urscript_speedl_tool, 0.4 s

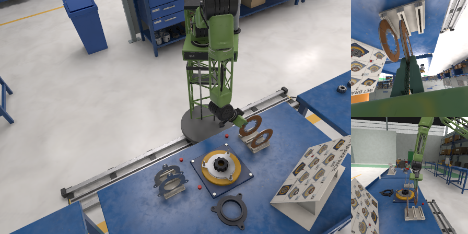R 270 1028 854, 61 76 22, -42 7 90, 5. Base. Camera 1212, -8 74 67, 99 10 0

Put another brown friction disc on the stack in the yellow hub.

speedl(in_tool([0.087, 0.027, -0.145, 0.59, 0.23, -0.27]), a=5)
rq_move(255)
set_base([0.000, 0.000, 0.000])
